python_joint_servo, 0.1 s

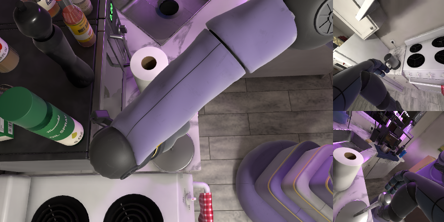R joints -50 133 14 65 -46 103 -2, 382 -552 287, -1 -1 -100, -99 13 1, 40, tips 16 12 106, 26 68 106, 7 68 106. L joints 123 4 -82 85 84 -97 80, 436 -49 511, 0 0 -100, -100 0 0, 83, tips 17 11 104, 26 -92 107, 7 -92 107. Torso joints 519. Camera 458 -449 800, -18 -25 -95, -69 72 -5
right.servo_j([-0.867, 2.321, 0.238, 1.143, -0.802, 1.801, -0.035])
right.gripper.move(0.040)
right.move_thumb(0.016, 0.012, 0.106)
right.move_index(0.026, 0.068, 0.106)
right.move_middle(0.007, 0.068, 0.106)
left.servo_j([2.144, 0.065, -1.428, 1.477, 1.464, -1.698, 1.400])
left.gripper.move(0.083)
left.move_thumb(0.017, 0.011, 0.104)
left.move_index(0.026, -0.092, 0.107)
left.move_middle(0.007, -0.092, 0.107)
torso.move(0.519)

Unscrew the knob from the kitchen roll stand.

right.servo_j([-0.894, 2.313, 0.239, 1.076, -0.713, 1.825, 0.069])
right.move_thumb(0.016, 0.012, 0.105)
right.move_index(0.026, 0.067, 0.106)
left.servo_j([2.144, 0.067, -1.428, 1.479, 1.465, -1.699, 1.401])
